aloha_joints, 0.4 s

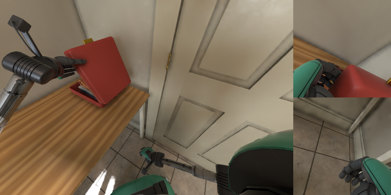R joints 10 25 -56 67 -4 -19 44, 312 -102 431, -12 4 -99, 92 39 -9, 59, tips 15 10 124, 21 84 126, 4 84 125, -13 85 121, -27 86 109. L joints 49 34 -32 116 14 -79 133, 630 138 1063, 72 -60 -34, -53 -80 29, 59, tips 16 -10 124, 21 -84 126, 4 -84 126, -12 -85 122, -28 -87 109. Torso joints 227. Base. Head -17 38. Camera 144 -26 1279, 66 -23 -72, -29 -96 4
[0.862, 0.596, -0.560, 2.026, 0.249, -1.372, 2.316, 0.62, 0.016, -0.010, 0.124, 0.021, -0.084, 0.126, 0.004, -0.084, 0.126, -0.012, -0.085, 0.122, -0.028, -0.087, 0.109, 0.171, 0.428, -0.975, 1.173, -0.064, -0.339, 0.761, 0.62, 0.015, 0.010, 0.124, 0.021, 0.084, 0.126, 0.004, 0.084, 0.125, -0.013, 0.085, 0.121, -0.027, 0.086, 0.109, 0.227, 0.000, 0.000, 0.000, -0.301, 0.660]

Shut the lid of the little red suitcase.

[0.856, 0.578, -0.471, 1.879, 0.385, -1.304, 2.362, 0.63, 0.015, -0.009, 0.125, 0.021, -0.085, 0.126, 0.004, -0.084, 0.126, -0.012, -0.085, 0.122, -0.028, -0.087, 0.109, 0.171, 0.429, -0.975, 1.176, -0.063, -0.341, 0.761, 0.62, 0.015, 0.009, 0.124, 0.021, 0.084, 0.126, 0.004, 0.084, 0.125, -0.013, 0.085, 0.121, -0.027, 0.087, 0.109, 0.227, 0.000, 0.000, 0.000, -0.298, 0.661]
